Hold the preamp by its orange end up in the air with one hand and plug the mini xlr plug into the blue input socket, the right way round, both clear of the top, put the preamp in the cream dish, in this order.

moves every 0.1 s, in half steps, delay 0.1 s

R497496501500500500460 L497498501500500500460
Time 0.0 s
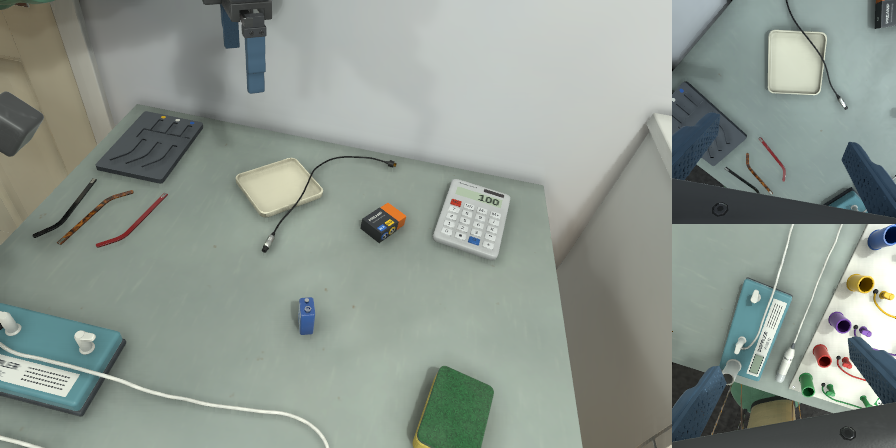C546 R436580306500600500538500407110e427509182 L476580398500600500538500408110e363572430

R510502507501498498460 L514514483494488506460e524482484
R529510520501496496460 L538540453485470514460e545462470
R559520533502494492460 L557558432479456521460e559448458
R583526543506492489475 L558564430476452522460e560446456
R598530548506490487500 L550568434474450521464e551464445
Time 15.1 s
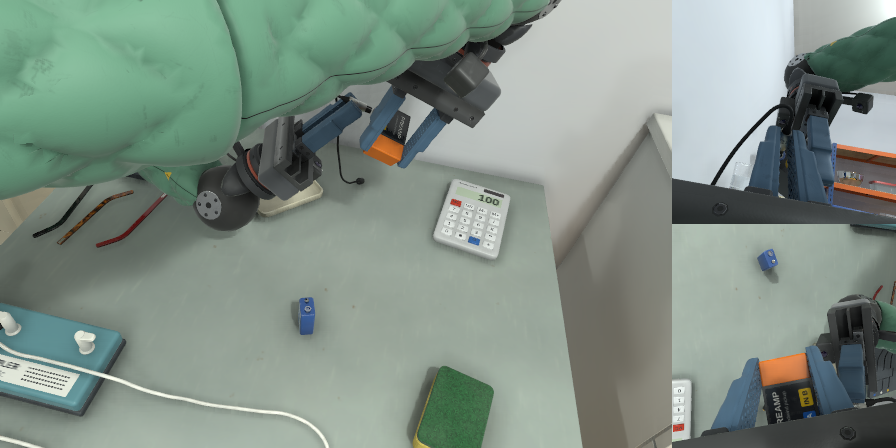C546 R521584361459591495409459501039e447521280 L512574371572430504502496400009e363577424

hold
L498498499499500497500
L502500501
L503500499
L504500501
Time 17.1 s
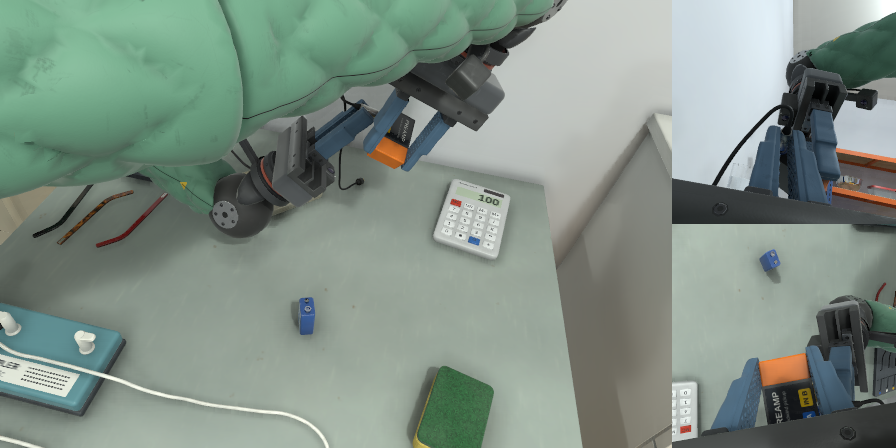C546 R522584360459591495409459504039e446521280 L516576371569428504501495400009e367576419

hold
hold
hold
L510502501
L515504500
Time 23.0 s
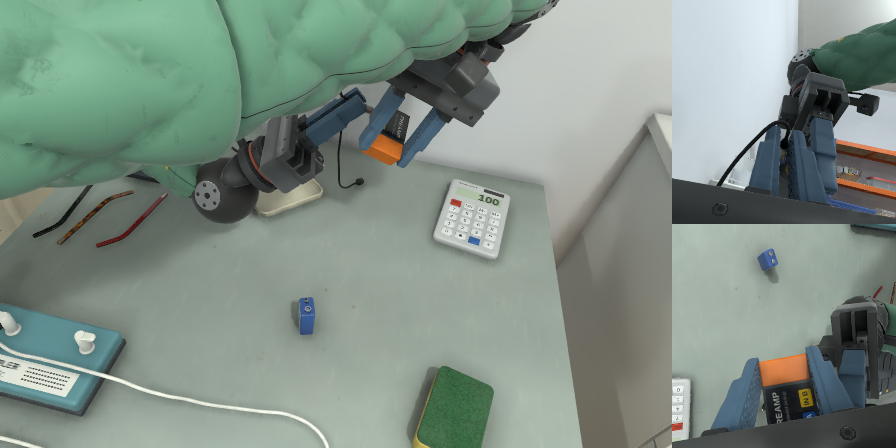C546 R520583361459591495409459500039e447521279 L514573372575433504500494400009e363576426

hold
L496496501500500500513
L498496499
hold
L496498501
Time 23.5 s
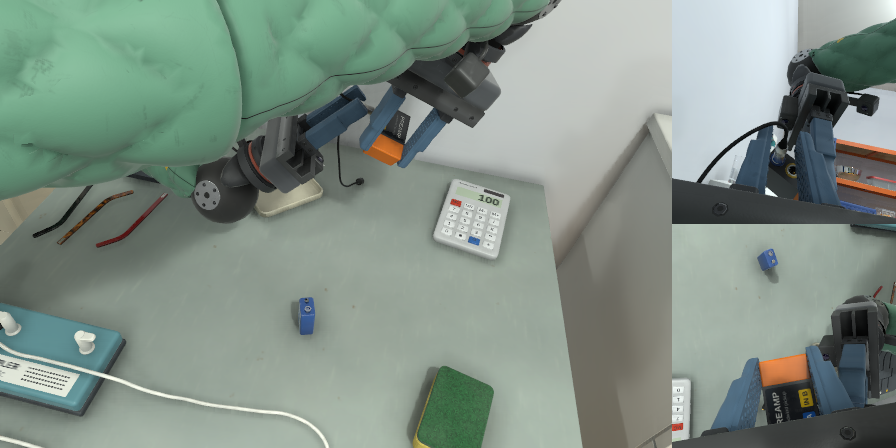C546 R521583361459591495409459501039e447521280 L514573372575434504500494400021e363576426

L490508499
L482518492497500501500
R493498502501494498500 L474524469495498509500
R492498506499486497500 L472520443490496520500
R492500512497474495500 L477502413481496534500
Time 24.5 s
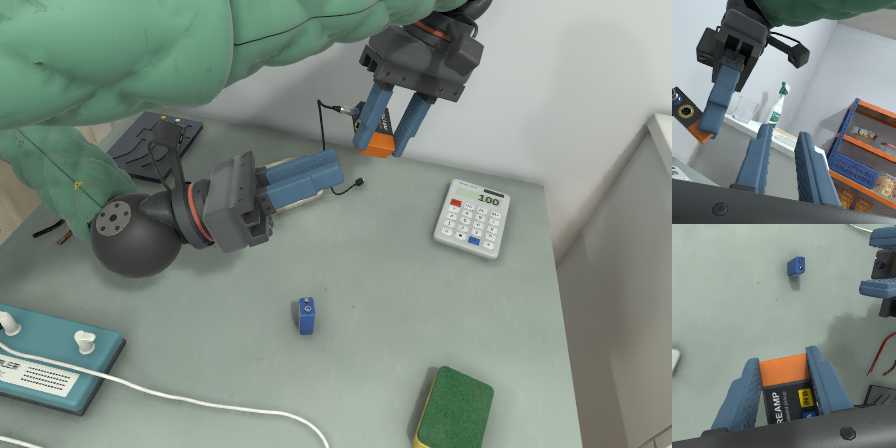C546 R519586366474594477413467464039e446518286 L507576342593468519512476404022e357591411

R491510541496422480500 L467514393483496533500e506524408
R490510539500422481500 L471514407487496527500e507516416
R487508542502422482500 L476510430490498520500e506508435
R485508541505424483500 L485504460494498513500e507502458
R482514545507422483500 L491500482
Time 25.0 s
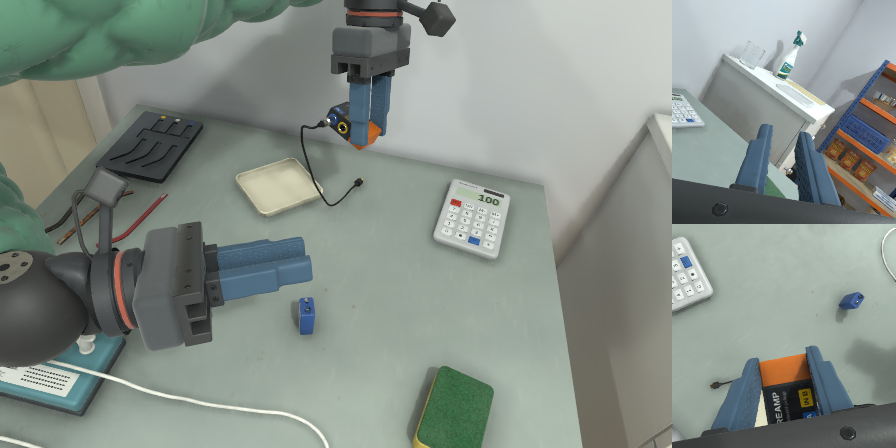C546 R517589377514594470457479412039e447514284 L500580315597497525522467408022e358597389

R480518544509424484500
R475526545511424485500
R470534543513424485500
R464546541514422488500
R458554539516424490500
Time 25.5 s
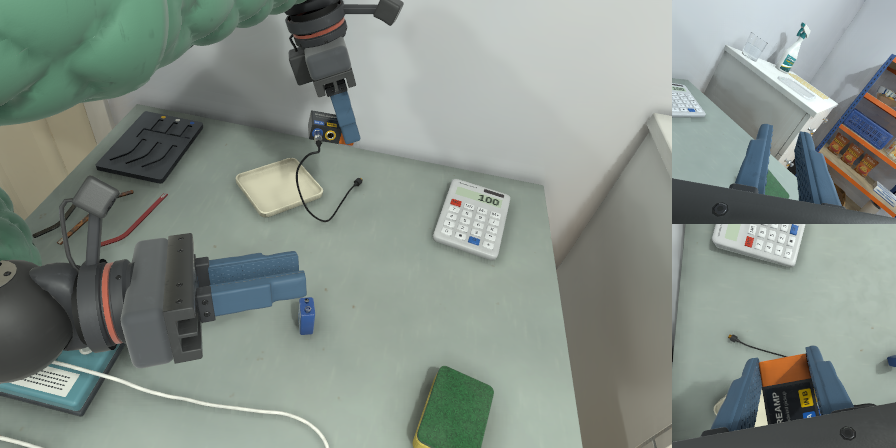C546 R513595387538592495515488402039e448515274 L500580314597498525523467409022e358598388

R455562536517430493500
R451570535516434495500 L497496501
R447572534513448498500
R446572531509462499500
R447562534506478500500
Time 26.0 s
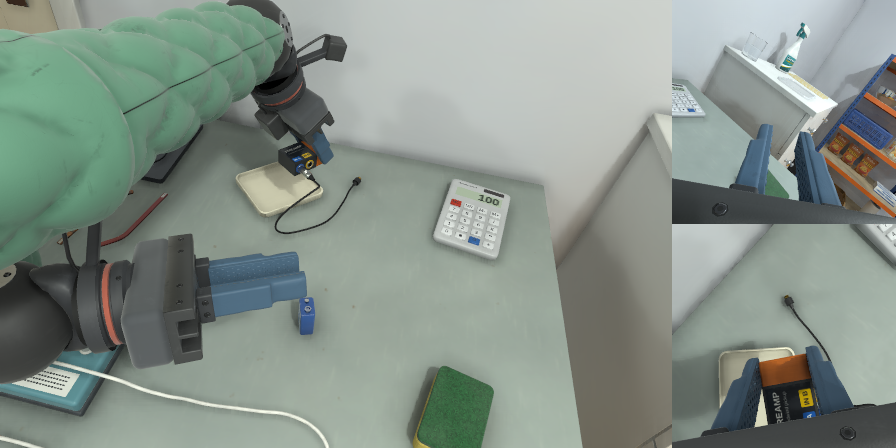C546 R501612397536588530568497427039e447525264 L500580314597498525523467408022e358598388

R453544536
R463526530500498500500
R472516523
R486506510500500500500
hold
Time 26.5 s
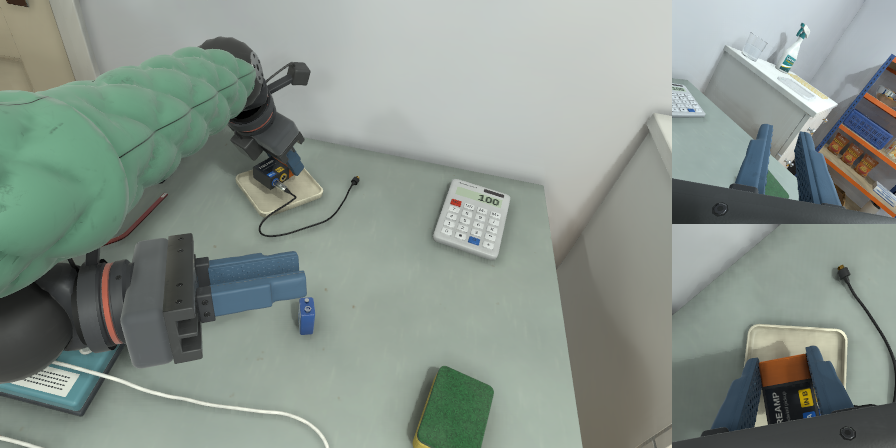C546 R491624404533587536576498435039e445533268 L500580314597498525523467409022e358598388

R498496499
hold
L497496501
hold
hold
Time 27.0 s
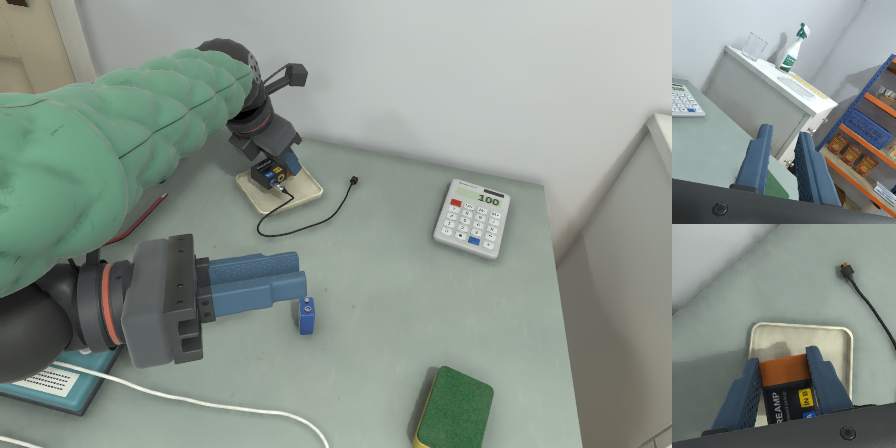C546 R490625405533587536575499434039e445533269 L500580314597498525523467409022e358598388

hold
hold
hold
hold
hold
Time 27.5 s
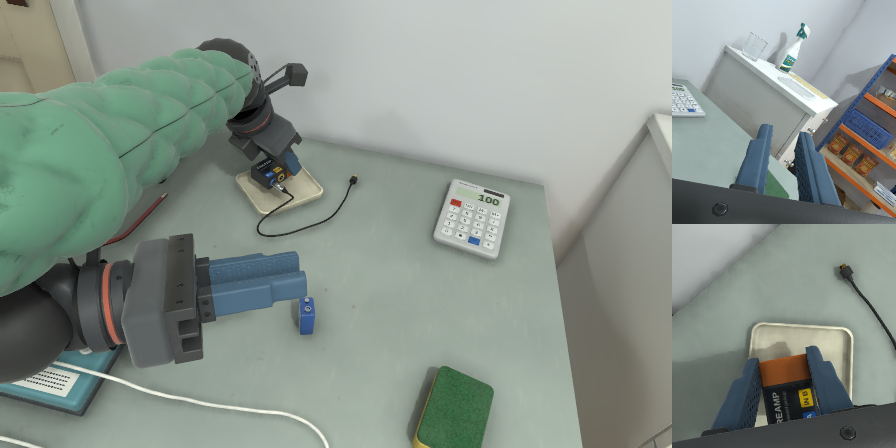C546 R491625405533587536575499434039e445533269 L500580314597498525523467409022e358598388

hold
hold
hold
hold
hold
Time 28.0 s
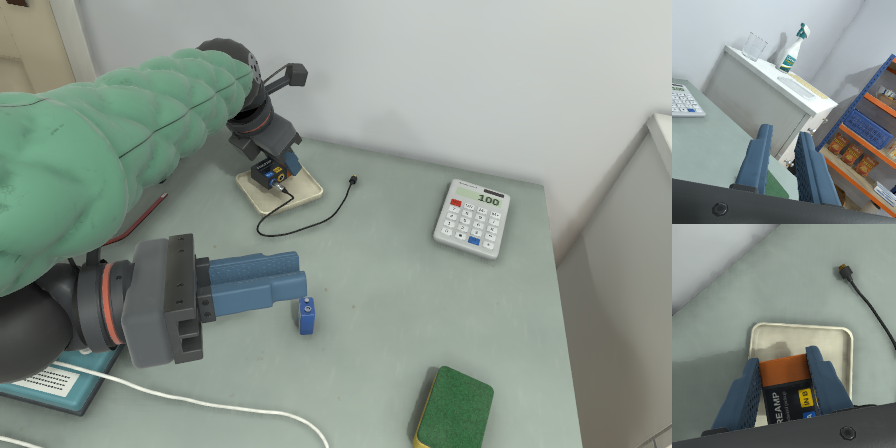C546 R491625405533587536575499434039e445533269 L500580314597498525523467409022e358598388

hold
R497500501
R497506501
R498510499
R500514500
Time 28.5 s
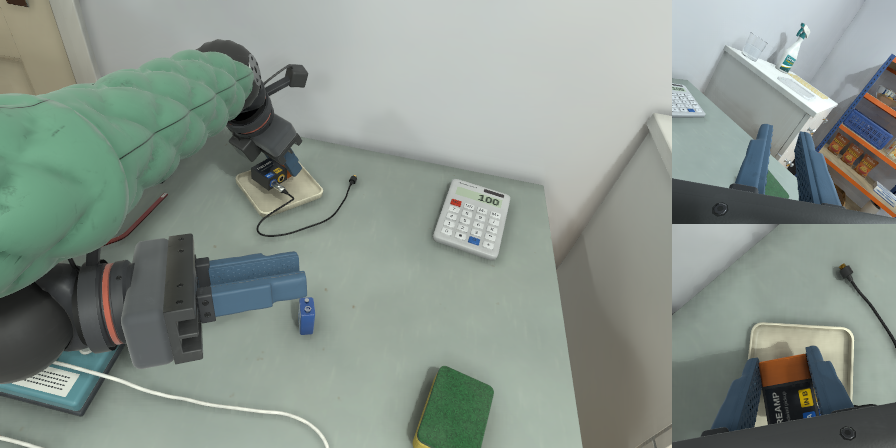C546 R491625405533587536575499434039e445533269 L500580314597498525523467409022e358598388

R500516500
R499516502
R497512501
R497508501500500500511
hold
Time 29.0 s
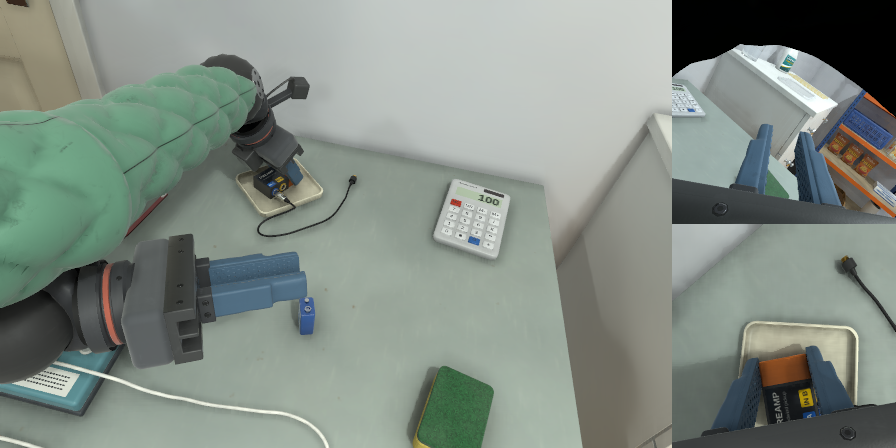C546 R491630405533587536575499434039e444536270 L500580314597498525523467409022e358598388

R498498499
hold
hold
hold
R497482501
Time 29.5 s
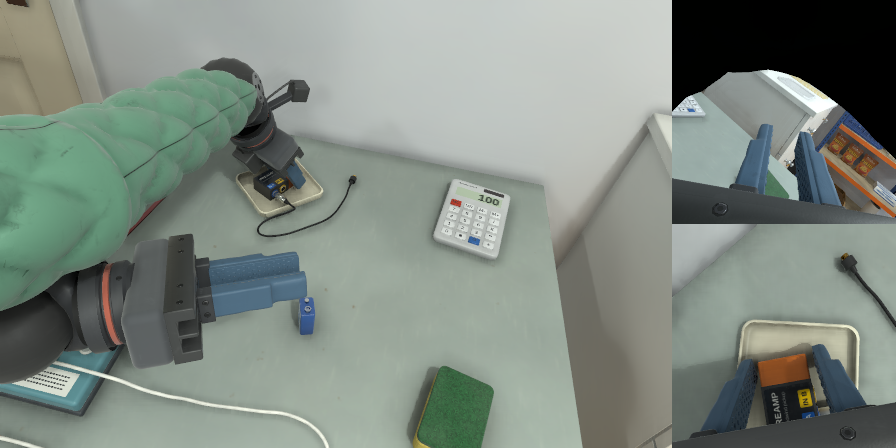C546 R491631405532587536575499434050e444536270 L500580314597498525523467409022e358598388

R494466498
R484440491
R470422482
R460414473
R453420469
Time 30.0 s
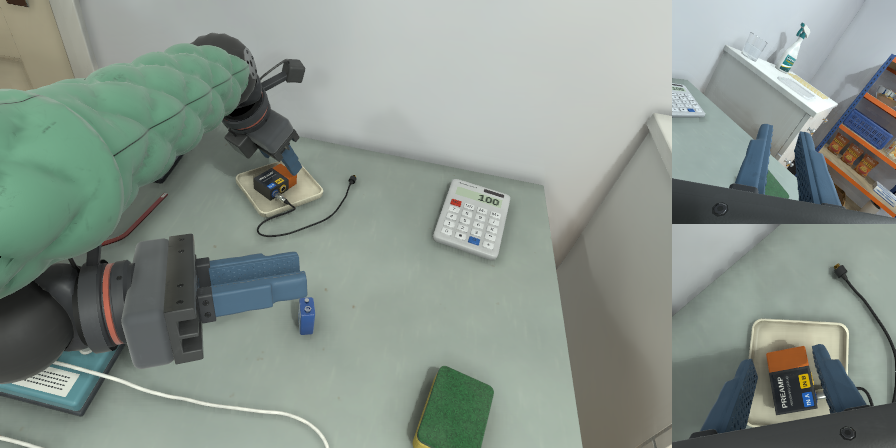C546 R489620403533587536575499434050e446530265 L500580314597498525523467409022e358598388

R460440475
R473462485
R485482493
hold
R497496501
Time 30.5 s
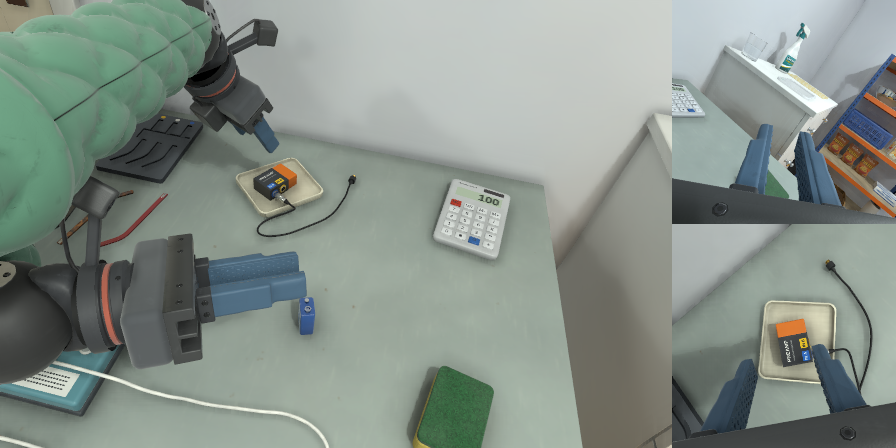C546 R481607397533587536575499434050e448524257 L500580314597498525523467409022e358598388

hold
hold
hold
hold
R497498501
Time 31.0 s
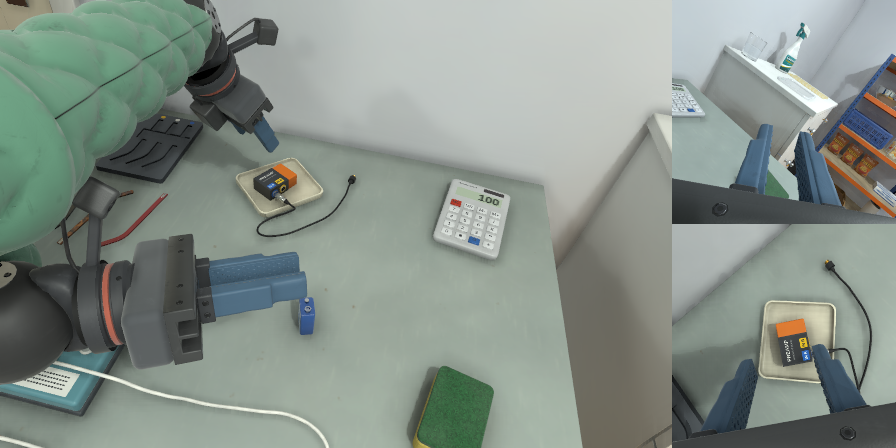C546 R481607397533587536575499434050e448523257 L500580314597498525523467408022e358598388

hold
hold
hold
hold
hold
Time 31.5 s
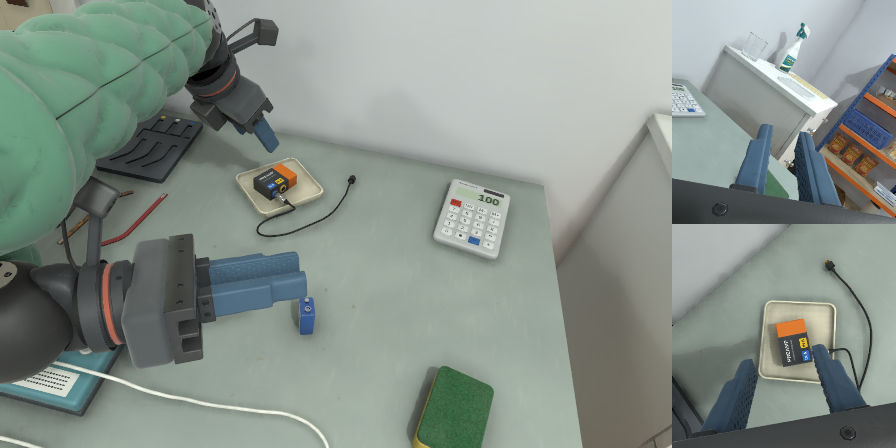C546 R481607397532587536575499434050e448523257 L500580314597498525523467409022e358598388

hold
hold
hold
hold
hold
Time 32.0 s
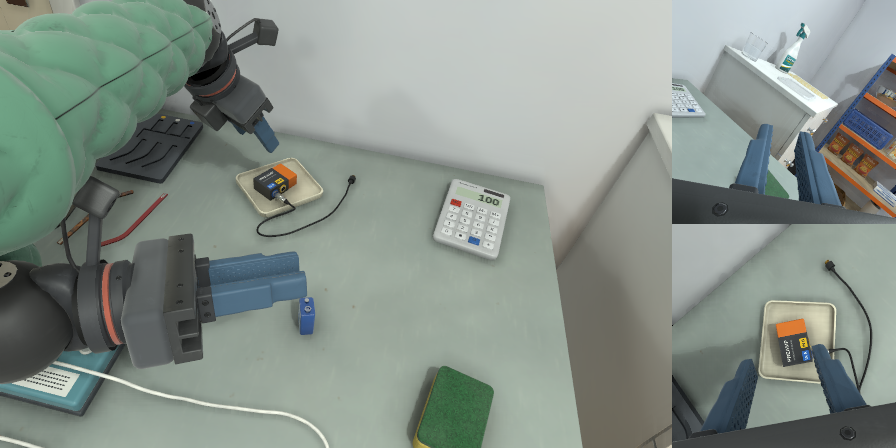C546 R481607397532587536575499434050e448523257 L500580314597498525523467409022e358598388

done
